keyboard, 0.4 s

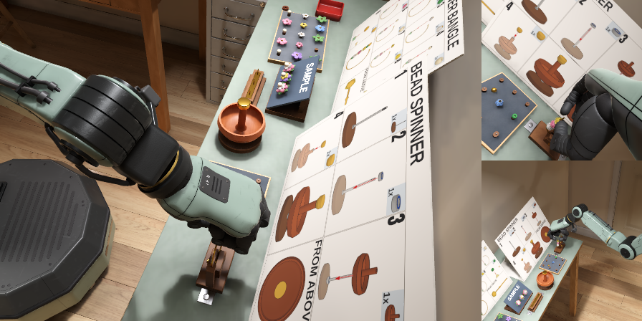R 14 503 250, 0 100 0, 100 0 -10, 4, tips 22 39 129, 24 73 131, 8 53 88, -13 48 79. Camera 598, 6 80 60, 100 -8 0

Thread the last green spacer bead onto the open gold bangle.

> a27 r46 w20
